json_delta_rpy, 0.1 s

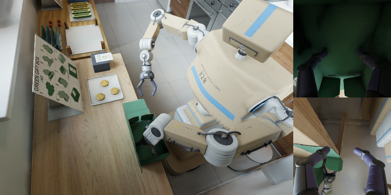R 332 -219 764, 22 68 -70, -97 20 -11, 56, tips 0 -37 146, 0 35 146. L 465 75 769, -2 -20 -98, 100 -8 -1, 70, tips 0 44 146, 0 -43 147. Base. Camera 637 317 1608, -28 -50 -82, -92 40 7

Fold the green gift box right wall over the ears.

{"right": {"position": {"x": 0.2, "y": 3.5, "z": -9.7}, "grip": 0.47}, "left": {"grip": 0.57, "thumb": {"thumb_x": 0.0, "thumb_y": -1.1, "thumb_z": 0.0}}}
